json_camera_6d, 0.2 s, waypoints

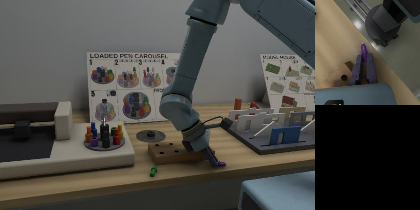R 155 157 686, 54 84 9, -25 26 -93, 10. Camera 358, 4 -96 -29
{"arm": {"position": [0.155, 0.157, 0.686], "rotation": [0.803, -0.484, -0.349, -0.249, 0.260, -0.933], "gripper": 0.010}}

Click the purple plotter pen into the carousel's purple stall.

{"arm": {"position": [0.149, 0.132, 0.678], "rotation": [0.801, -0.471, -0.369, -0.258, 0.284, -0.923], "gripper": 0.000}}
